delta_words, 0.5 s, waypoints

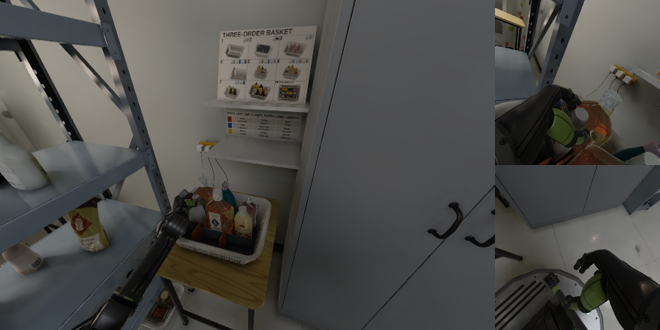R 221 964 0, -51 86 6, 79 45 41, 55, tips 15 12 124, 24 82 125, 6 82 125, -10 40 66, -21 39 59. L -237 506 574, 42 45 79, 87 3 -49, 51, tips 15 -14 124, 23 -81 125, 6 -80 125, -10 -41 63, -22 -40 56. Base. Head -7 30. Camera 1434, 0 50 87, 100 0 0

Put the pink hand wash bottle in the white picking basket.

R tipaway 0t500500500i500500500m500500500r500500499l500500500 L left 14 up 16 near 24 open 1t500500500i500501500m500499500r500500502l500500502 B500500500
